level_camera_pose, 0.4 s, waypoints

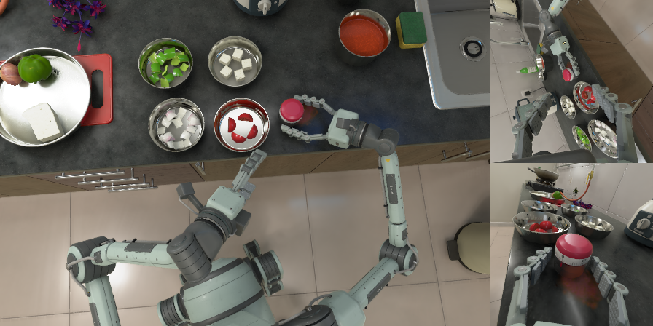R 134 892 295, -87 31 38, 40 0 92, 78. L 21 717 109, 43 64 64, -22 76 -61, 82. Camera 915, 0 98 18, 100 0 0
R533723324413531538540500592078 L505679277543564564478576439082

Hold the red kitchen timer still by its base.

R533723324413531538540500592046 L505679277543564564490574434082
